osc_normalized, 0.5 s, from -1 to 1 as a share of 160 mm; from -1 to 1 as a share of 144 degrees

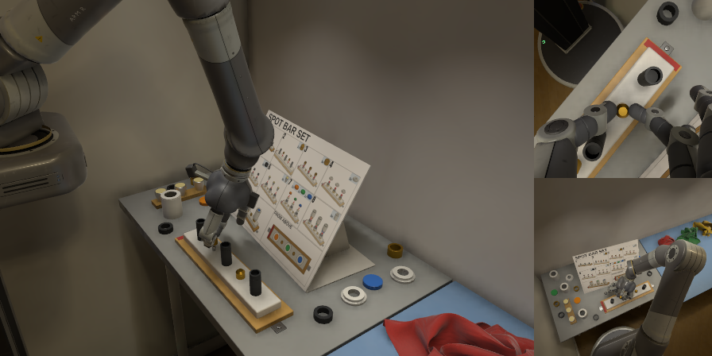R 401 -78 78, -21 29 -93, 76 65 3, 15, tips 0 -20 176, 30 95 176, 0 18 177, -30 95 176. Camera 76 -922 664, 43 78 -45, 87 -49 -2

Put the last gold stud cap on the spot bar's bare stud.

[0.000, -0.001, -0.062, 0.003, -0.002, 0.000, 1.00, 0.000, 0.000, 0.000, 0.000, 0.000, 0.000, 0.000, 0.000, 0.000, 0.000, 0.000, 0.000]
